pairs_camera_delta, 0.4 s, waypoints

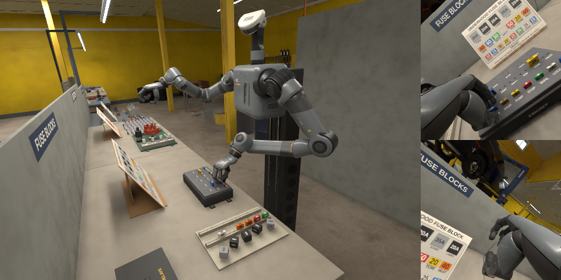R -356 -207 1221, -32 93 20, -91 -24 -35, 13, tips 17 26 108, 26 67 109, 6 44 75, -13 41 67. L 52 197 1075, -3 96 29, 89 -11 45, 17, tips 17 -30 123, 25 -64 125, 6 -63 125, -13 -40 66. Base. Camera 626, -6 -94 -33

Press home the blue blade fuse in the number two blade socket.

R: position x=+0 y=+0 z=+0 grip=+1 thumb thumb_x=+0 thumb_y=+0 thumb_z=+0 index index_x=+0 index_y=+0 index_z=+0 middle middle_x=+0 middle_y=+0 middle_z=+0 ring ring_x=+0 ring_y=+0 ring_z=+0 | L: position x=+0 y=+1 z=+1 rotation rx=+0.0 ry=+0.0 rz=+0.1 grip=-9 thumb thumb_x=+0 thumb_y=-4 thumb_z=+1 index index_x=-1 index_y=+7 index_z=+0 middle middle_x=+0 middle_y=+5 middle_z=+0 ring ring_x=+0 ring_y=+0 ring_z=-1
